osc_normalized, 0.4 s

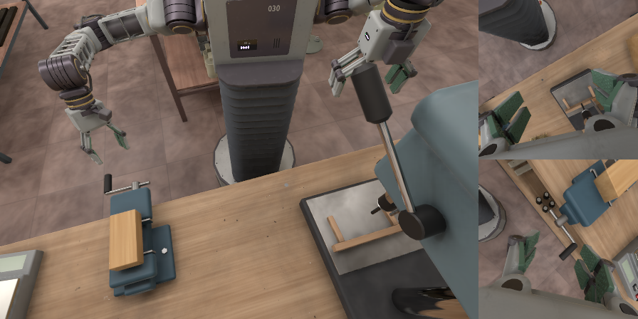R 460 -482 1092, 38 9 -92, 71 -66 23, 75. L 472 185 1296, 0 0 -100, 0 100 0, 112. Camera 848 -85 1655, -51 -1 -86, 4 100 -4

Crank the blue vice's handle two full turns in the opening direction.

[0.012, -0.276, -0.223, 0.345, -0.053, -0.631, -0.34, 0.000, 0.000, 0.000, 0.000, 0.000, 0.000, -1.00]
